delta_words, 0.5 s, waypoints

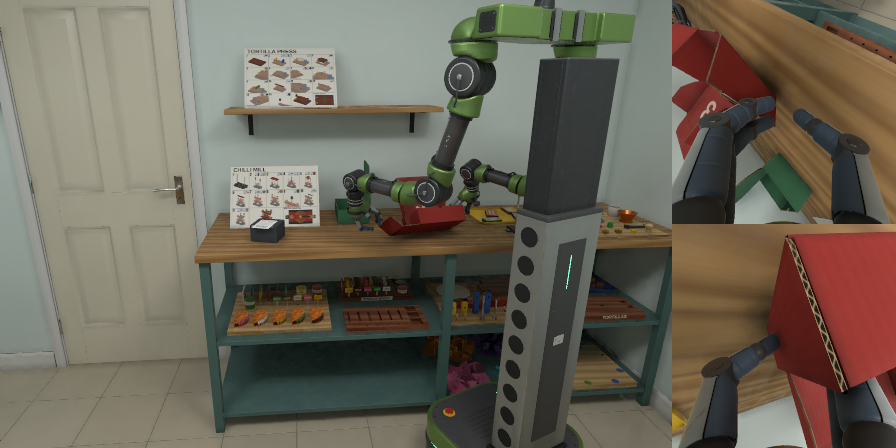R 528 586 1982, -44 88 14, -84 -36 -40, 4, tips 0 -11 142, 12 10 144, -12 9 145. L 156 575 1830, 59 70 40, -70 69 -18, 19, tips 0 19 145, 12 -18 147, -12 -18 146. Base. Camera 1542, 0 30 95, 100 1 0

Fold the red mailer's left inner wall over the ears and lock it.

R left 12 down 19 away 9 tipaway 17 ccw 1 tipleft 7 close 4t500517491i500486493m500483492 L left 1 up 2 near 1 tipaway 0 open 1t500500500i500500500m500499500 B500500500
